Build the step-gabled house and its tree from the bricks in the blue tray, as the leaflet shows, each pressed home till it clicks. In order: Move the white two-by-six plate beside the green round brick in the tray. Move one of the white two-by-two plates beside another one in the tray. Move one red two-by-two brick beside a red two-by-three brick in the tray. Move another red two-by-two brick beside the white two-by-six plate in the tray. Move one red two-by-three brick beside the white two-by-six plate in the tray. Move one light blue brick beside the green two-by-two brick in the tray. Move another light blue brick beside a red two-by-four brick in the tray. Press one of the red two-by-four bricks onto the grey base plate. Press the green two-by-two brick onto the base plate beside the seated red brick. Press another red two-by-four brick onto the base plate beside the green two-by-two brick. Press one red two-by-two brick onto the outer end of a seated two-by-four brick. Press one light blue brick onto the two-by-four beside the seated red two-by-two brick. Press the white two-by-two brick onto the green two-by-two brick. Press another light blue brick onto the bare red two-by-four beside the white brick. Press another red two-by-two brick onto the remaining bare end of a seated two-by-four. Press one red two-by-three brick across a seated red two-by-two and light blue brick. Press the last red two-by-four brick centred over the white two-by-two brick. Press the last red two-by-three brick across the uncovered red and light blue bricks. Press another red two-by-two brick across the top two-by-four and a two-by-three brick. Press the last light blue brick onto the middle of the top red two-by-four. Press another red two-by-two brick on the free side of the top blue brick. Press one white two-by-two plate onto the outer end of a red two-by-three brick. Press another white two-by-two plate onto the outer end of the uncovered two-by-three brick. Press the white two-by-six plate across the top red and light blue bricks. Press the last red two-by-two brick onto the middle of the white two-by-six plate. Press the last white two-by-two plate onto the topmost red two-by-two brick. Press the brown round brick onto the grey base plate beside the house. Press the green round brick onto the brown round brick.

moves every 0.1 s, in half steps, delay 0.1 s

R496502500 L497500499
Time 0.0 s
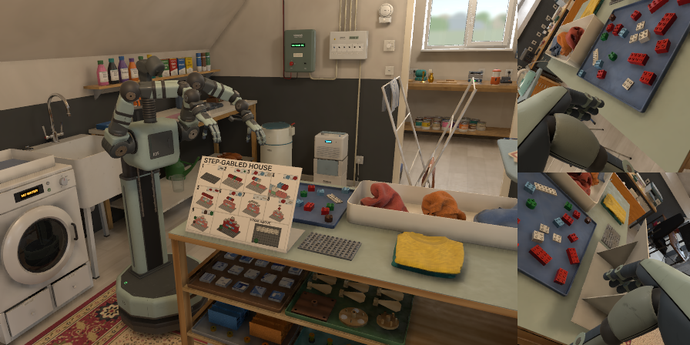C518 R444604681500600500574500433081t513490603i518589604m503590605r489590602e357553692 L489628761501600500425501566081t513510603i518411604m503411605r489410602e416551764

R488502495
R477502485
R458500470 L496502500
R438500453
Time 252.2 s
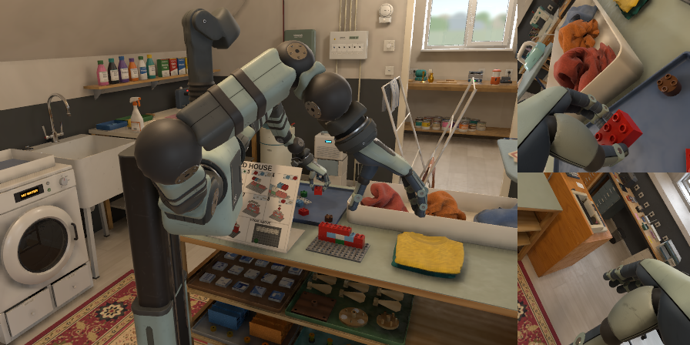C518 R549567400499600500599501489081t513490603i518589604m503590605r489590602e468539384 L561647639500600499400500509026t513480604i520441605m505441605r492464547e507547609

L543480420500462500500
L537484414500462500500
L534490411500462500500
L530494411500462500500
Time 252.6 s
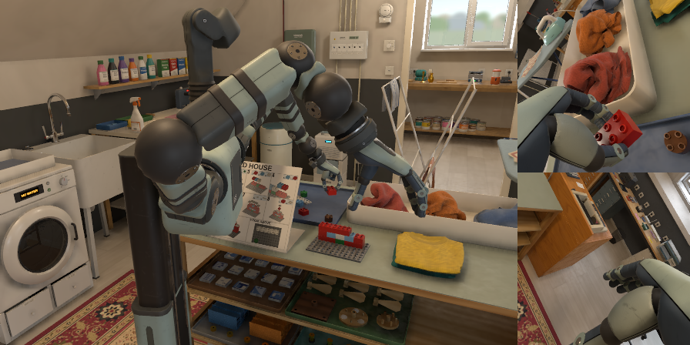C518 R549567400499600500599501489081t513490603i518589604m503590605r489590602e468539384 L570642622500600499402500481026t512480604i520441605m505441605r492464546e514537596

L527496411500462500500
L524498409500462500500
L522500408500462500500
L519502408500460500500
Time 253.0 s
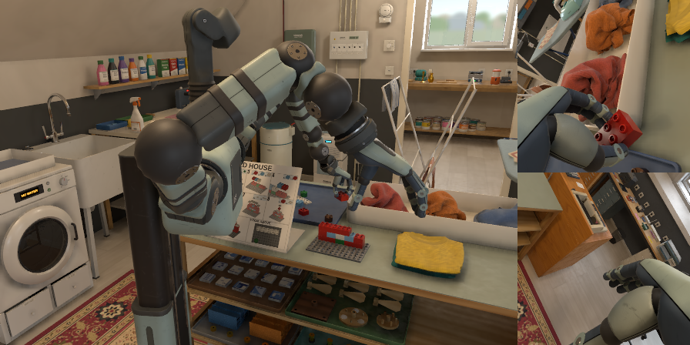C518 R549567400499600500599501489081t513490603i518589604m503590605r489590602e468539384 L577641599501600499413500451026t512480604i520441605m505441605r492464546e523532579

L517504408500460500500
L514506409500460500500
L513514411500460500500
L513522413500460500500
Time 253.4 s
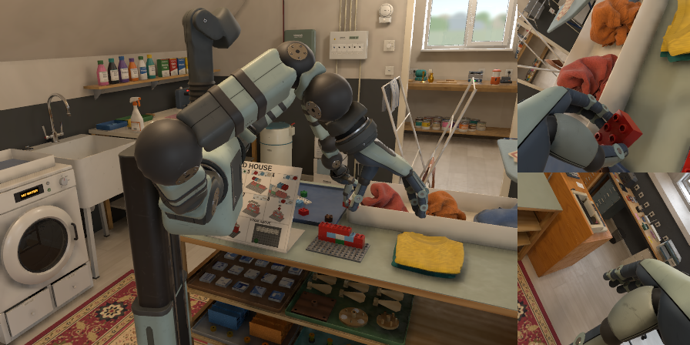C518 R549567399499600500599501489081t513490603i518589604m503590605r489590602e468539384 L580642582501600499428500430026t512480604i520441605m505441605r492464546e532534557

L509532425501464498500
L505540445501470498500
L502540467498476499500
L501534486498484499500
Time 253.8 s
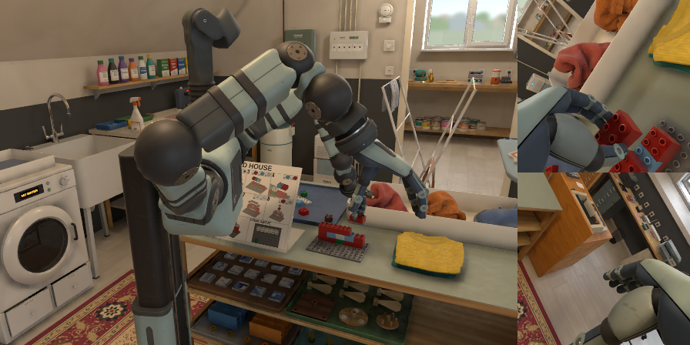C518 R549567399499600500599501489081t513490603i518589604m503590605r489590602e468539384 L582650566502600499449501414026t512480604i520441605m505441605r492464546e538542544

L498522496500492500500
L499510502
hold
hold
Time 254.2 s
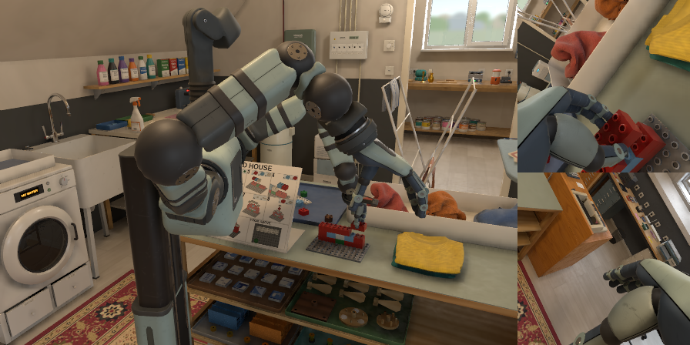C518 R549567399499600500599501489081t513490603i518589604m503590605r489590602e468539384 L582652565502600500453501412026t512480604i520441605m505441605r492464546e539545543

hold
hold
L498502503
L498502506
hold
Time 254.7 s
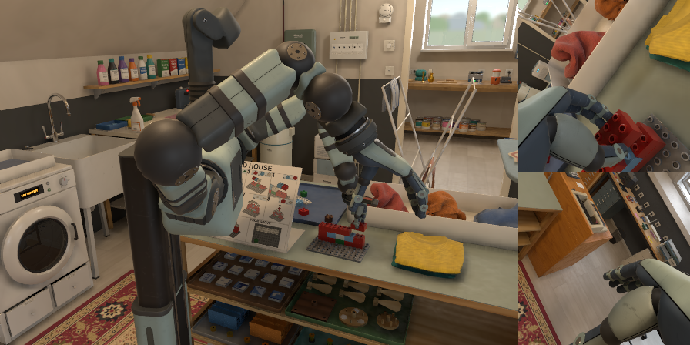C518 R549567399499600500599501489081t513490603i518589604m503590605r489590602e468539384 L582652566502600500452501412026t512480604i520441605m505441605r492464546e539545543

hold
hold
L496508502497496498500
L494514501495494496500
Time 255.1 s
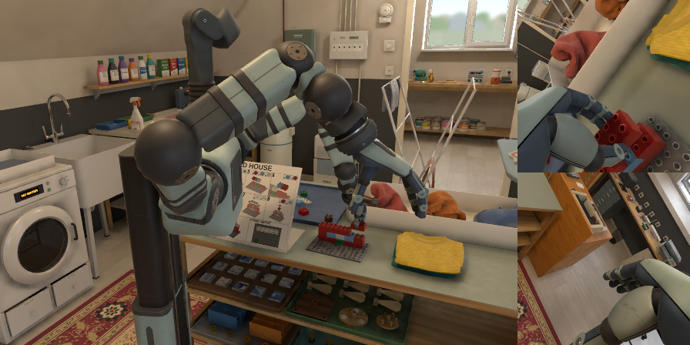C518 R549567399499600500599501489081t513490603i518589604m503590605r489590602e468539384 L582653566503600499453500411026t512480604i520441605m505441605r492464546e539545543

L496520499497496498500
L497522500
L499518502
L499512502
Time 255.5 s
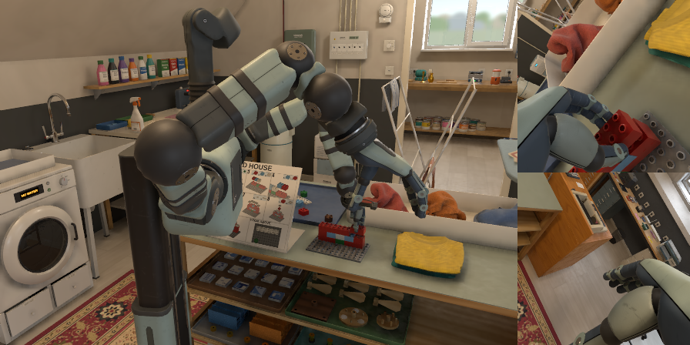C518 R549567399499600500599501489081t513490603i518589604m503590605r489590602e468539384 L582657566504600497455499411026t512480604i520441605m505441605r492464546e541548544

L498512503
L495514504
hold
hold
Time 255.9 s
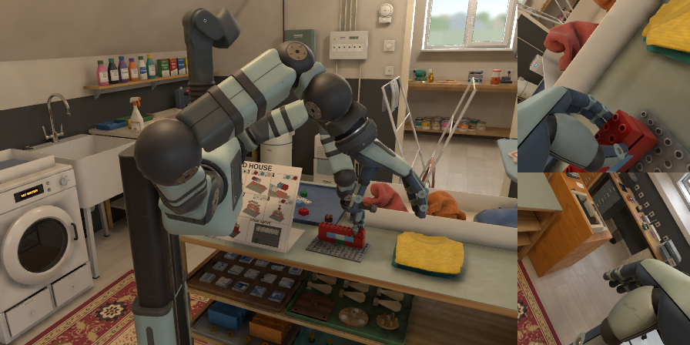C518 R549567399499600500599501489081t513490603i518589604m503590605r489590602e468539384 L582659566504600497455499411026t512480604i520442605m505441605r492464546e541550544

L499502502
hold
L499504502t503479494i499511497m499510497
L499506502t504472490i499514496m499513496
L499508502t504471489i499515495m499513495
L499512502t504470488i498516495m500514495
L499514502
L497518500
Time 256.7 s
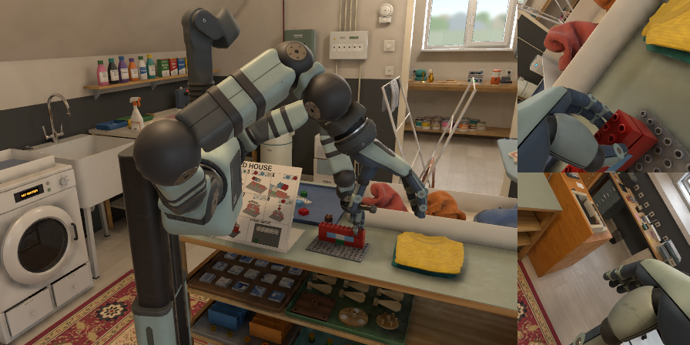C518 R549567399499600500599501489081t513490603i518589604m503590605r489590602e468539384 L582659566504600498455500411025t512480604i520442605m505442604r492464546e542550543

L497522500
L497526500
L497524500
hold
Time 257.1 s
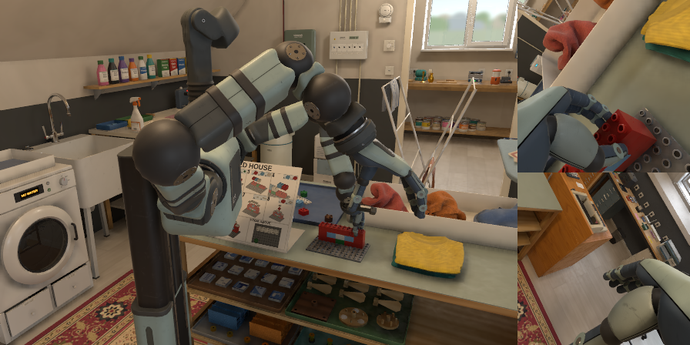C518 R549567399499600500599501489081t513490603i518589604m503590605r489590602e468539384 L582660566504600498455500411025t512480604i519442605m506442604r492464546e542552543

hold
L497514500
L499506502
L499504502
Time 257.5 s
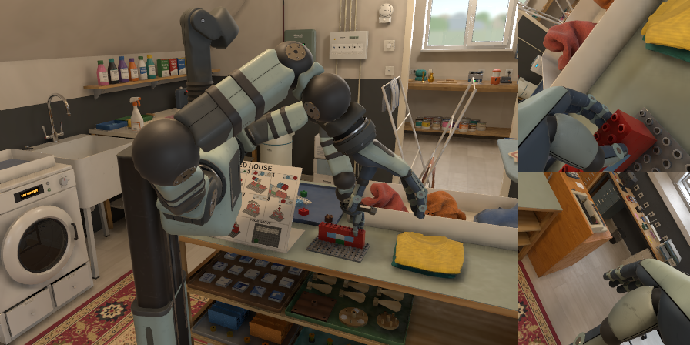C518 R549567399499600500599501489081t513490603i518589604m503590605r489590602e468539384 L582660566504600498455500411025t512480604i519442605m506442604r492464546e542551543

hold
hold
Lt503476492i499511497m499511496
L498504503t501492498i500504499m500504499
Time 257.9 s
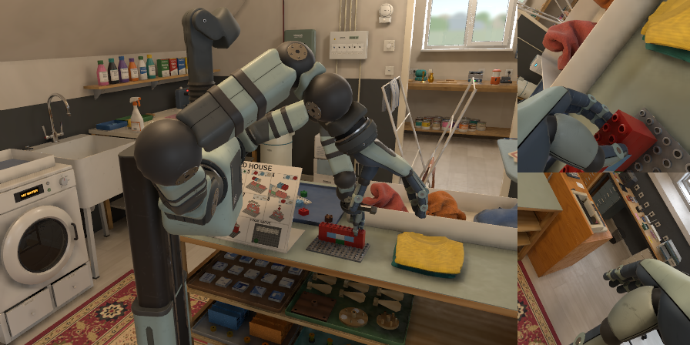C518 R549567399499600500599501489081t513490603i518589604m503590605r489590602e468539384 L582660566504600498455500411026t512480604i520442605m505442604r492464546e542551543

Lt500501500i500499500m501500500
L499502502m500499500
Lt500500499m500499500
L499498502t500500499i500499500m500499500
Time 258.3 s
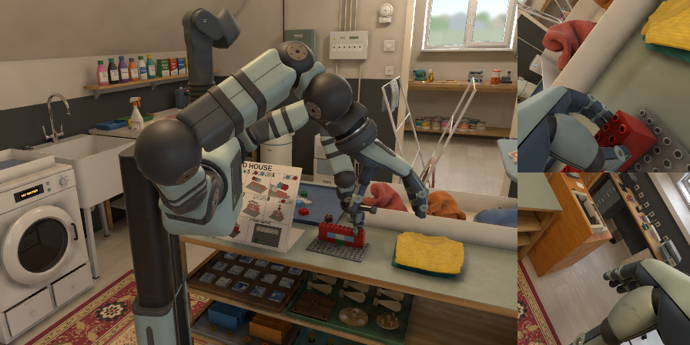C518 R549567399499600500599501489081t513490603i518589604m503590605r489590602e468539384 L582660566503600497455499411030t512483604i520441605m506440605r492464546e542551544

L499490502t500502500i500497500m500497500
L498478503t500507500i500492500m500493500r500501503
L497460510500504500500t500508501i500492500m500492500r500501504
L499448526500508500500t501505500i500495500m500495500r500500505
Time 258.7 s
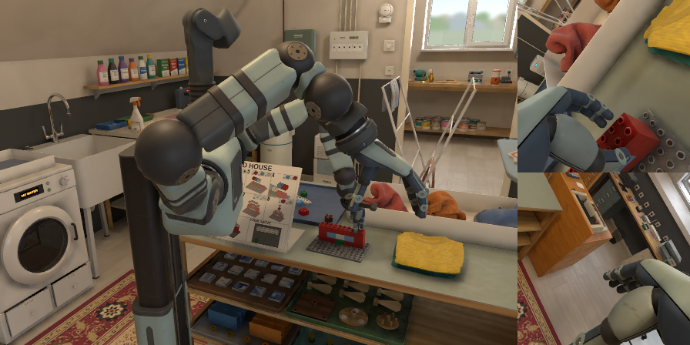C518 R549567399499600500599501489081t513490603i518589604m503590605r489590602e468539384 L582654566503600498454499411041t512488604i520434605m506434605r492465549e540546544

L498448555500510500500r500501505
L494458580500514500500t500499500r500501504
L492470597500516500500r500501504
L490484603499516502500
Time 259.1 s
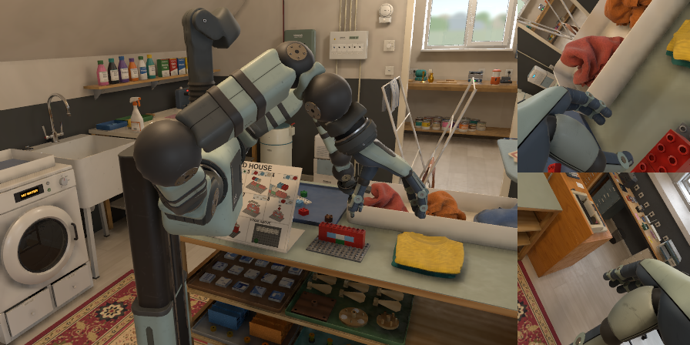C518 R549567399499600500599501489081t513490603i518589604m503590605r489590602e468539384 L581645582503600498445500416044t512490604i520433605m506432605r492466554e534537556

L487494604499514502500
L482498603502514501500
L474500602502516501500
L468500600500516500500
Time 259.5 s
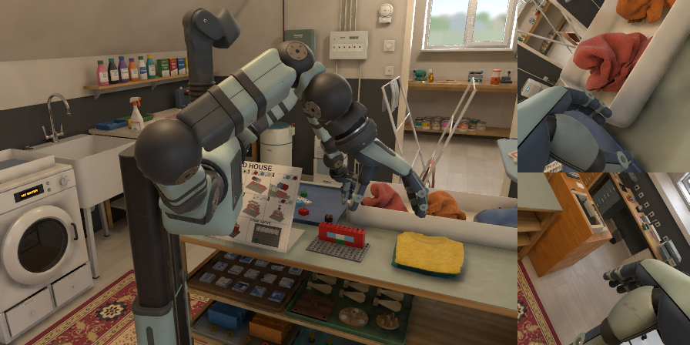C518 R549567399499600500599501489081t513490603i518589604m503590605r489590602e468539384 L578644604501600498436499423044t512489604i520433605m506432605r492466556e529536573

L460504597500516500500
L452506594503516500500
L443510587503514500500
L435514577500514500500
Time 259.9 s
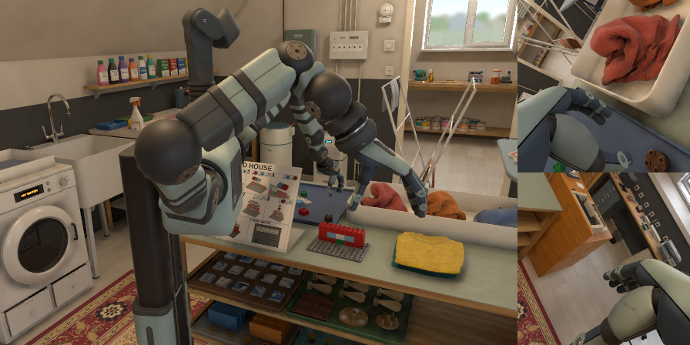C518 R549567400499600500599501489081t513490603i518589604m503590605r489590602e468539384 L568645624501600499428500430044t512489604i520433605m506432605r492466556e521536589

L423522563500516500500
L415530550502516501500
L419540533502514501500
L432548520500512500500
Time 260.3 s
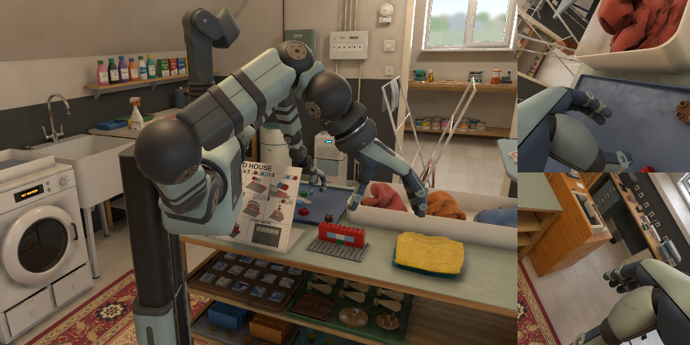C518 R549567400499600500599501489081t513490603i518589604m503590605r489590602e468539384 L551651635500600499421500439044t512489604i520433605m506432605r492466556e512540601

L449552510500510500500
L468550504502508501500
L484540501502506501500
L493528500500504500500
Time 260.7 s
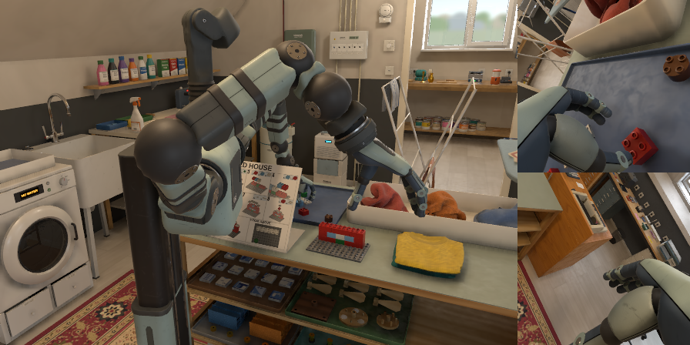C518 R549567400499600500599501489081t513490603i518589604m503590605r489590602e468539384 L544661637499600500417499444044t512489604i520433605m506432605r492466556e510548608

L496514499
hold
hold
hold
hold
